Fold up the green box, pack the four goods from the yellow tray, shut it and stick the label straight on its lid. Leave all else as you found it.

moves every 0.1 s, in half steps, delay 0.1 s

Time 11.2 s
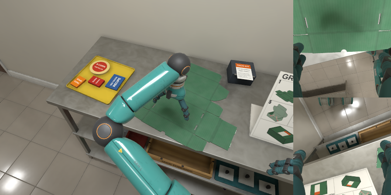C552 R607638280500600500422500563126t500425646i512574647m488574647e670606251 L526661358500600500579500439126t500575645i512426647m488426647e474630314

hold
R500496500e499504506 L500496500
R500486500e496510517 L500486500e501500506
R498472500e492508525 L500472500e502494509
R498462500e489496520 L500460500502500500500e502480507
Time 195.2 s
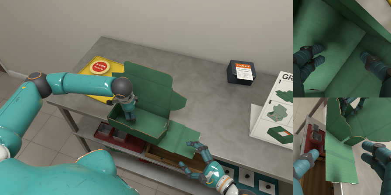C552 R542677314441528575532422554073t500451646i512541647m488541646e584649197 L485681368506597525489476596062t500540645i512461646m488461647e407628358

R506526460523512475500t500513499i500487499m500487499 L501520496473486502500
R507538471521512474500t500504500i500499500m500499500e433530446 L501520496477488503500
R506556483517512473500t500512498i500494499m500493499 L500522498483490502500
R506568491514512475500t500498500i500506500m500506500 L500522500487494501500
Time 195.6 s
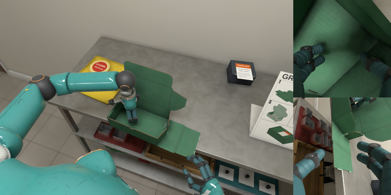C552 R543682306453525585520410537054t500462645i512533646m488533646e570655183 L485685367502600506479494598062t500540645i512461646m488461647e410631357

R507576496514512475500 L498526500492496500500
R507578498515512473500 L500522500496498499500
R507580498515512473500 L500522500498498500500
R506572499514510477500 L500522500
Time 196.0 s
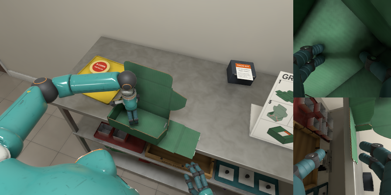C552 R545698304466523591505403526060t500461645i512538646m488538646e551667180 L485689367502600500476501597062t500540645i512461646m488461646e410633356

R504544501508506485500 L500522500
Li500500501
Lm500499501
Lt500500501
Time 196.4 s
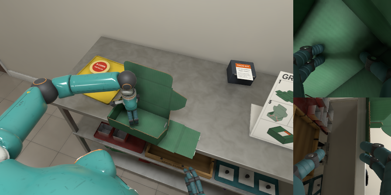C552 R545708304473520594494402519062t500460645i512539646m488539646e538674182 L485689367502600499475501597062t500540645i512461646m488462646e410634356

Li500499502
hold
R501498502
R501496502 Lm500498501
Li500499502
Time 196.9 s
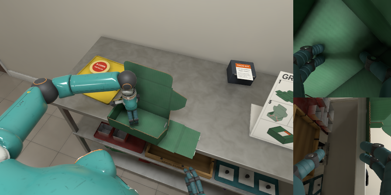C552 R546707304473520594494402520062t500460645i512539646m488539646e539674182 L485689367502600499475501597061t500540645i512461646m488462646e410634356

R501498504
hold
hold
R500506516
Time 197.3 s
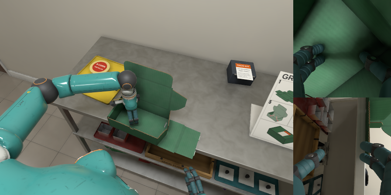C552 R546707304473520594494402520062t500460645i512539646m488539646e539674182 L485689367502600499475502597061t500540645i512461646m488462647e410634356

R496518540500498500500e521518532
R493526556500496500500
R494526560 Li500498502m500497501
R494504548500498500500
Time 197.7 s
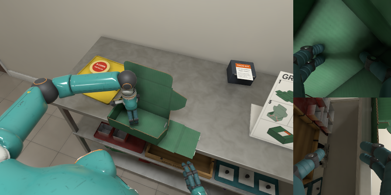C552 R544711312471520593494402519062t500460645i512539646m488539646e542677188 L485689367502600499475502597061t500540646i512461647m488462647e410634356

R500472527 Lm500497500
R506446510498498500500
R503430503496494499500
R497424503494488499500e595444499 Lt500501500
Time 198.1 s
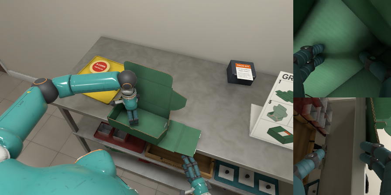C552 R545704317470521593493402520062t500460645i512539646m488539646e549677192 L485689367502600499475502597062t500540646i512461647m488460647e410634357

R494422507494482499500m500500501e600438510 Li500498501m500501500
R491424512493476496500e598438528
R487426521491466494500 L498524500502500500500m500502500
R485434535494458490500i500503501
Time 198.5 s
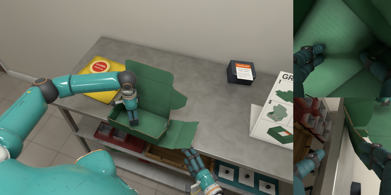C552 R543688319457527586487404524060t500460645i512536646m488539647e570665193 L485689367502600499475502597063t500540645i512462646m488459647e411634356

R484442550497454485500i500504501 Lm500502500
R481450559502452482500i500504501 Lt500500501i500497502m500503500
R478460563509452482500i500504501
R475468568513452481500
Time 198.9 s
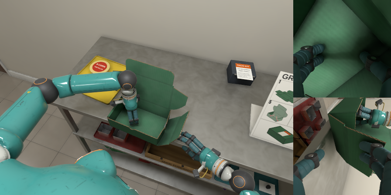C552 R539676329434534567469406517061t500460645i512538647m488539647e585659212 L485689367502600499475502597062t500540645i512462646m488460647e411634356

R471474569513454481500
R467478566514460483500i500503500 Li500496502
R464484561518468486500 Li500496501
R465492551513476481500
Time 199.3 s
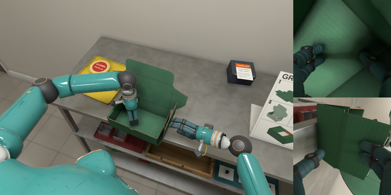C552 R532671342420537547455411494062t500460645i512540647m488539647e588660239 L485689367501600499475501597061t500540646i512461647m488461647e411634356

R467496541507482473500i500501499
R468500531497486460500i500500499 Lt500501500
R470502523488492448500i500499500
R473504518486496439500i500498500m500500499
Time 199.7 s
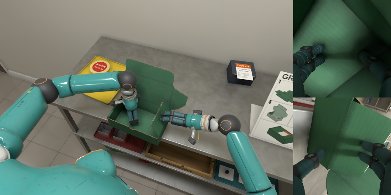C552 R525670349425555537437424485063t500460645i512541646m488539647e588656256 L485689367501600499475501597061t500540646i512461646m488462646e411634357

R475508517487494437500
R477512517486492439500i500497500 Li500496502
R482514516488490441500
R486514513489488444500i500497500
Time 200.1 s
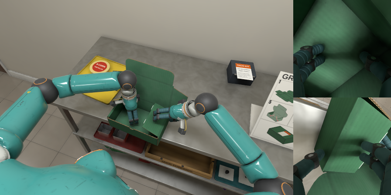C552 R521672352456586526410457487062t500460645i512540646m488539646e588641275 L485689367502600499475502597061t500540645i512461646m488462646e411634356

R489514512491484446500i500497501m500500501 Lm500499500
R492510508493488459500 Lm500499500
R497506505i500497500
Ri500497500 Li500496502
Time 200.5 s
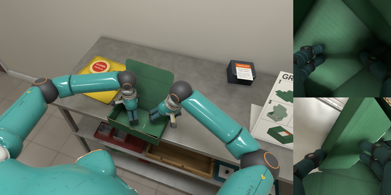C552 R520674354484597517403488480062t500460645i512539647m488539647e580633291 L485689367502600499475502597061t500540645i512461646m488461646e411634356

hold
R501502502500500500500
L497508497i500495502
L494484492502498500500
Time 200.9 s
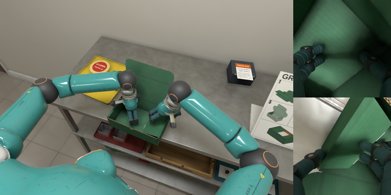C552 R520675354485597517403488480062t500460645i512539647m488539647e580632291 L485689367502600499475502597062t500540645i512461647m488461646e411634356

L492466492515502499500
L494456499534512496500i500500499
L496464501547522495500i500503499
L497472505554526497500t500499500i500504499
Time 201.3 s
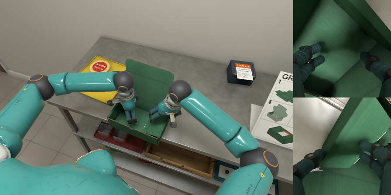C552 R520674354485597517403488480062t500460645i512538647m488539647e580632292 L484682366504599515480486597064t500541646i512458648m488461646e408630357

L494476507556526497500
Ri500499500 L492478508554526497500
L485484511544524496500
Rt500501500 L474492514531518499500
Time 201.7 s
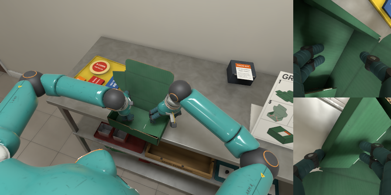C552 R520674354485597517403488480062t500459645i512538647m488539647e580632291 L483676369514585551497449586062t500540646i512461647m488461646e403626358

L462502520516510502500
L455510522506506501500
Ri500500499 L463514516501504502500
Ri500501500 L479514509501504504500
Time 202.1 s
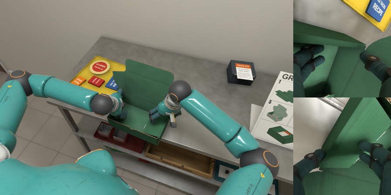C552 R520674354485597517403488480062t500460645i512538647m488539647e580632291 L475676373518579559504439579062t500540646i512461647m488461646e393625357

L493514504499504504500
L497516503499504504500
R500514500499498494500 L498512501i500500499
R502530500498494483500i500499500 L498508500
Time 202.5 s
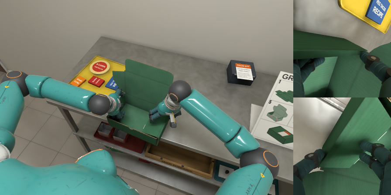C552 R520675354485597517403488480062t500460646i512540647m488539647e580632291 L474678374518579559508439579063t500541646i512461647m488461646e390625356

R504542501495492478500
R504544501489492479500i500499500
R511538498488494481500i500498500
R520526495491496485500 Lt500498500
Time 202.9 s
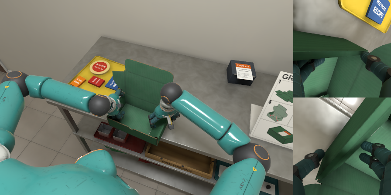C552 R521682354498599511403501475062t500460646i512540646m488539647e576633295 L473678374518579559508439579063t500542646i512462646m488461646e390625356

R523514491496496491500
R520508493499498496500i500497501 Lt500497500i500498501
R518506492
R516506492i500492501 Lt500497500
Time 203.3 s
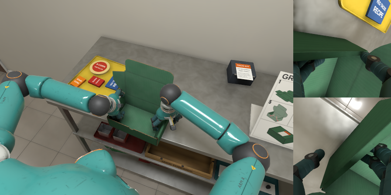C552 R524684353503600509404505474065t500460646i512545647m488539647e576632296 L474678374518579559508439579063t500541645i512461646m488461646e390625356

R515506491i500489500
R516506492i500487500 Lt500497500
R516506492i500485499
R518506492i500482499
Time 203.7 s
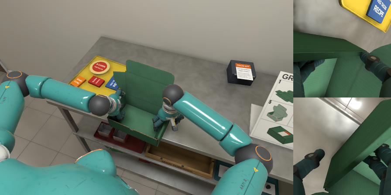C552 R526684352502600509403504475066t500460645i512549647m488539647e577632294 L474678374518579559508439579063t500540645i512460647m488461646e390625356

R516506492i500480499
Ri500477499 Li500501500
Ri500475498
Ri500473498
Ri500471497 Li500502500
R510506494499500496500i500470497
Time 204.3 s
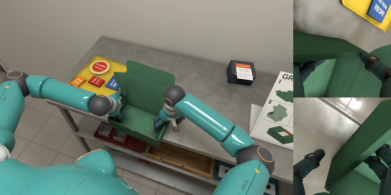C552 R527684351502600509403504475067t500460645i512549646m488539647e578632293 L474678374519579559507439579062t500540645i512459647m488461646e391625356

R494508490497516497500i500469496 Li500503500
R481512487496534501500i500468495
R486516482498546501500i500472495 Li500504500
R497518481500550502500
